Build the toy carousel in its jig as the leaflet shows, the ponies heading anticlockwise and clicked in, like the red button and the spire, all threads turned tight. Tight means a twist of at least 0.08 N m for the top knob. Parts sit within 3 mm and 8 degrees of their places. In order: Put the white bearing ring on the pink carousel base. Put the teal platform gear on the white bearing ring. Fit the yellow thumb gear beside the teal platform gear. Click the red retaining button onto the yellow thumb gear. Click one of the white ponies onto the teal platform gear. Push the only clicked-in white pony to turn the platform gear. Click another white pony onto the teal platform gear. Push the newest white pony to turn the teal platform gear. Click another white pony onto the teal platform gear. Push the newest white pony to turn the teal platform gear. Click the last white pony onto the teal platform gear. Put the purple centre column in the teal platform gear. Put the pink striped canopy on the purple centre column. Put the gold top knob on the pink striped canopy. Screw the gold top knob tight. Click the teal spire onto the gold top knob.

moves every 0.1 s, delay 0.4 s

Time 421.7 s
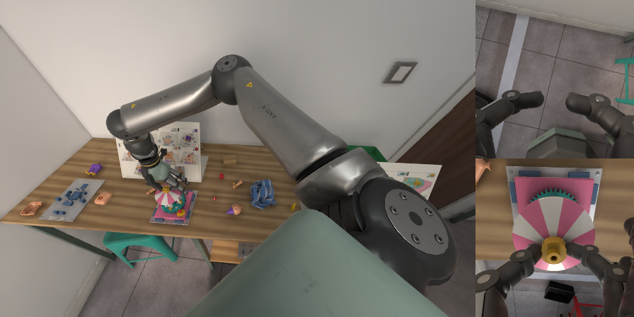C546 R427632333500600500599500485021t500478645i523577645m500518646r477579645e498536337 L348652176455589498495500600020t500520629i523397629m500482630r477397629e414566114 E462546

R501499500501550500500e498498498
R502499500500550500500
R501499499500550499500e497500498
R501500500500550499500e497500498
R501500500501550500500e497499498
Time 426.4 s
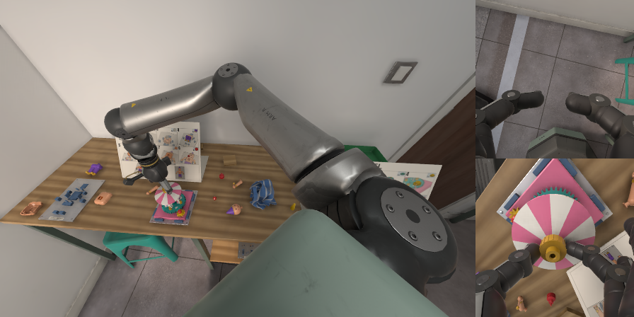C546 R427632333500600500415500553026t500476645i523577645m500520647r477578645e497536337 L348652176455589498495500600020t500520629i523397629m500482630r477397629e414566114 E462546

R502499500499446500500i500516490r500514492
R502499500500447500500i500512491r500513491
R501499499500451501500i500509493r500510492e495487491
R502499500500469501500i500507495r500507494
R502499500
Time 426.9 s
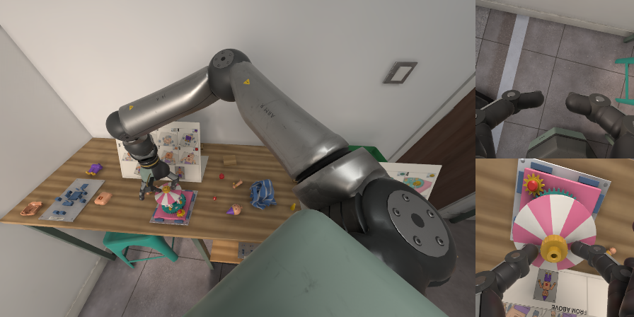C546 R427632333500600500411500455036t500472645i523591639m500526647r477589639e495528333 L348652176455589498495500600020t500520629i523397629m500482630r477397629e414566114 E462546

R501499500500499500500i500501499r500503498
R501499500
Rt500502500m500498500
Rt500505500m500495500
Rm500495500
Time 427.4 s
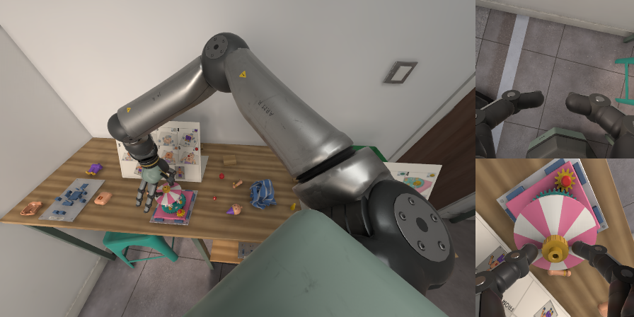C546 R427632333500600500450500413036t500473645i523601631m500526647r477601630e494524331 L348652176455589498495500600020t500520629i523397629m500482630r477397629e414566114 E462546

Rt500505500m500495500
Rt500505500m500495500
Rt500505500m500499500
Rt500503499m500494498
Rt500509497i500499501m500484494r500497502
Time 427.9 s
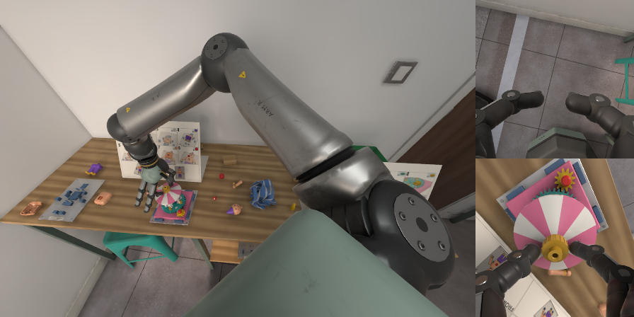C546 R427632333500600500450500413028t500476645i523601631m500522647r477603629e494524331 L348652176455589498495500600020t500520629i523397629m500482630r477397629e414566114 E462546

Rt500514494i500496503m500475490r500494505
Rt500516493i500493506m500474488r500494505
Rt500517493i500493505m500474489r500494505
Ri500494505r500494505
Ri500493505r500493505
Ri500493504r500493505
Ri500496503r500496503
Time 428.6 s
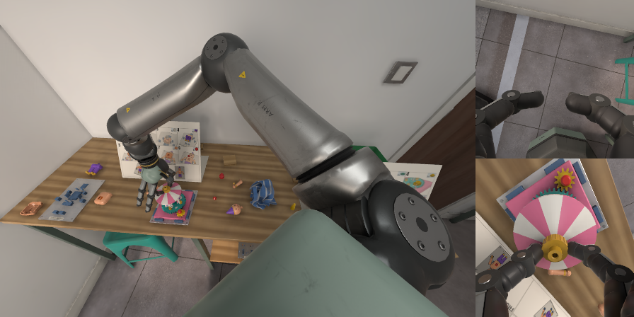C546 R427632333500600500450500413022t500480644i523595636m500519646r477596635e494524331 L348652176455589498495500600020t500520629i523397629m500482630r477397629e414566114 E462546

R502499500500502500500i500497502r500496502
R502499500500511500500i500497502r500499501
R502499500500520500500i500499500
R502499500500515500500r500498501
Ri500499500r500499500
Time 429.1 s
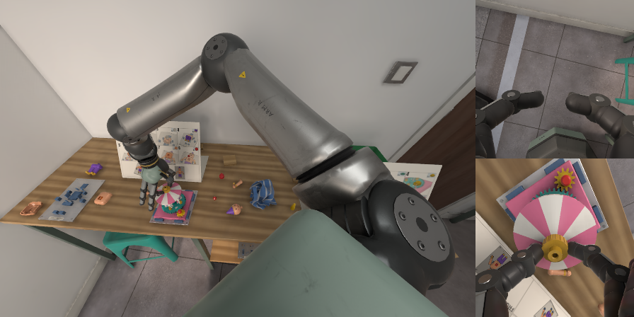C546 R427632333500600500449500414022t500480644i523588641m500519646r477588641e494524331 L348652176455589498495500600020t500520629i523397629m500482630r477397629e414566114 E462546

Ri500497502
Ri500495502r500498501
R501499500500502500500r500495502
R501499500500509500500
R502499500500516500500i500497501r500496502
R502499500501512500500r500496502
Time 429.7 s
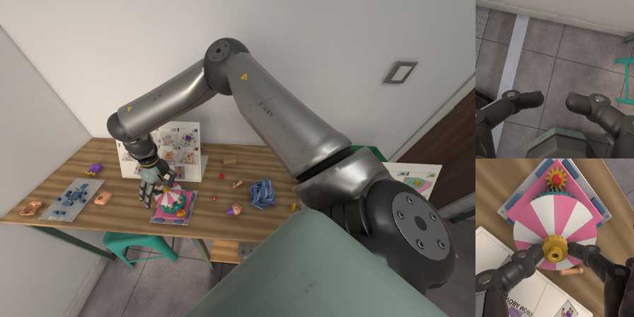C546 R427632333500600500434500425021t500480644i523584643m500519646r477586641e495526332 L348652176455589498495500600020t500520629i523397629m500482630r477397629e414566114 E462546

hold
hold
R502499500500512500500
R502499500500522500500e500505502
R502499500500516500500
